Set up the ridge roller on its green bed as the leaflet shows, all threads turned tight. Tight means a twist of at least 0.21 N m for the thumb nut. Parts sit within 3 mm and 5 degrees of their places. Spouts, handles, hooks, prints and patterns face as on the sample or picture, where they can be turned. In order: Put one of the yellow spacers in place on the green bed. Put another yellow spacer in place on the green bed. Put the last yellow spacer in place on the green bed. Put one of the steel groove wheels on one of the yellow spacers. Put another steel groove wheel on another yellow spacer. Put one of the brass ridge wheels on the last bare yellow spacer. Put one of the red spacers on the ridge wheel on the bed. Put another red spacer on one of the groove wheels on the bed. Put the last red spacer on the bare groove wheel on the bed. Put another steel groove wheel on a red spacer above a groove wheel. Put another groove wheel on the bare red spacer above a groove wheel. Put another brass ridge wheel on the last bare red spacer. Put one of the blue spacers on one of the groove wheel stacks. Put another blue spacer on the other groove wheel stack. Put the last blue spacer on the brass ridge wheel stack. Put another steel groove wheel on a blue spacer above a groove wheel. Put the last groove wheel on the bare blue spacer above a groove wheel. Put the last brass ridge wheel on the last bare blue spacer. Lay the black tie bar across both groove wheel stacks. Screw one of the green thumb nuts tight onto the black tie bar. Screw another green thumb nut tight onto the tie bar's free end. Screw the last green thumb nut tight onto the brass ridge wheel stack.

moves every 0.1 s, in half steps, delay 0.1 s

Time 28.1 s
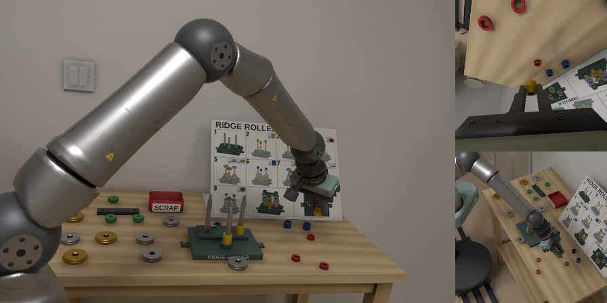C515 R565592490537581545423500564020e486497412

R397472487
R399472486
R397472487
R397470487
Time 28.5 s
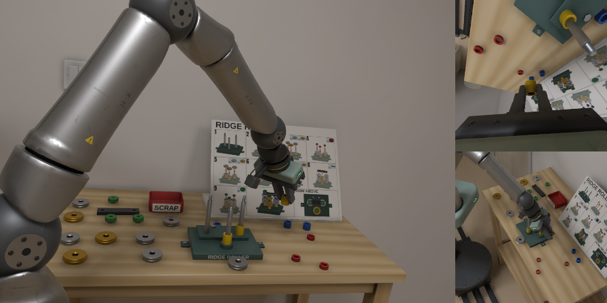C515 R544587487537582545423500564020e469485407

R397470487
R397472487
R397476487
R397484487
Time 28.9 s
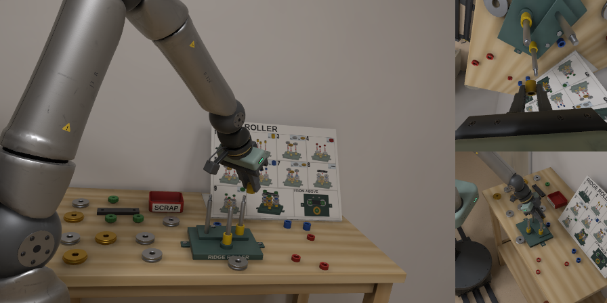C515 R521580484537582545423500563020e451478400

R404494489
R431512493
R463526497
R485520500
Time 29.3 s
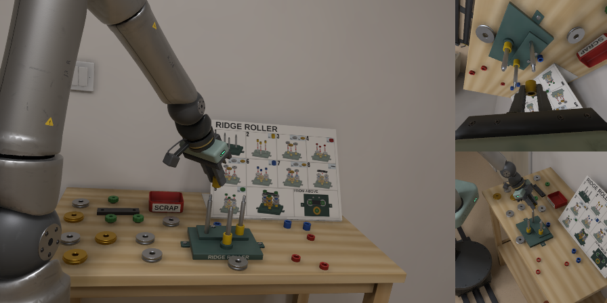C515 R503581481537582545423500563020e443476396

hold
hold
hold
R500510500
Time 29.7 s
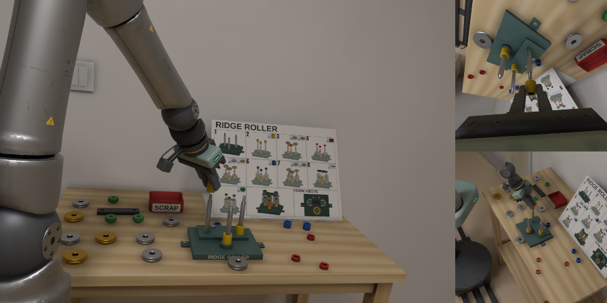C515 R502582481536582545423500563020e443476397

R500522500
R500528500
R500530500
R500538500
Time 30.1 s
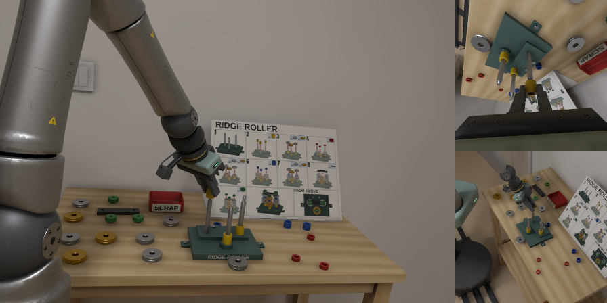C515 R502588481536582545423500563020e443478401

R500546500
R500556500
R500564500
R500564500
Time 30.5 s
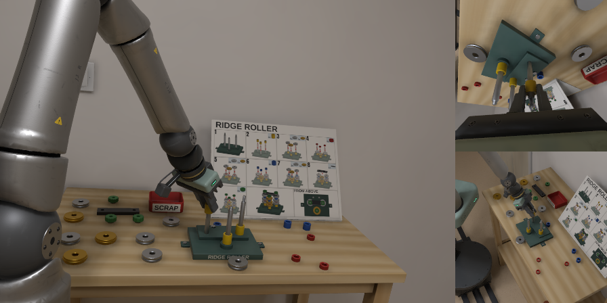C515 R502601481536582545423500563020e445481412

R500558500
R500542500
R500524500
R497512499
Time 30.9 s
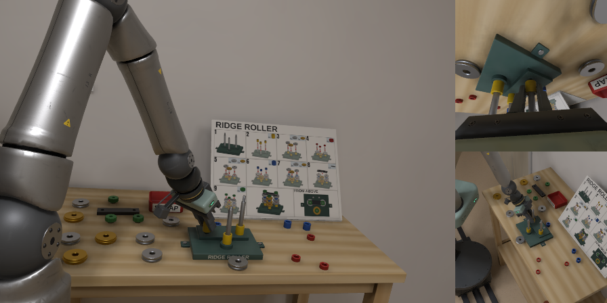C515 R502610481536582545423500563020e447486420

R498506501500498500512
hold
R500500500
hold
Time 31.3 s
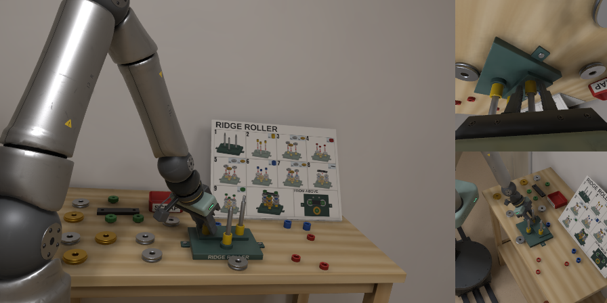C515 R502611481536582545422500563032e447486421

hold
hold
R500476500500500500532
R500448500
R499422498
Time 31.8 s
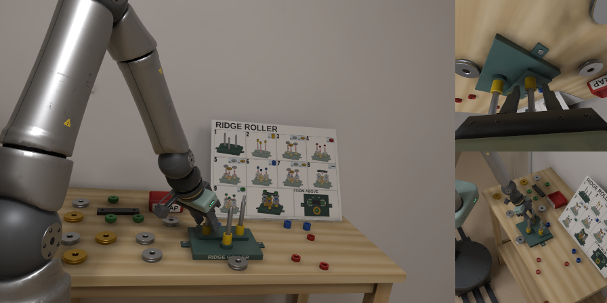C515 R502605481536582545422500563064e446483415

R500406500
R494400502498500501500
R482408508496496501500
R452438522493486504500
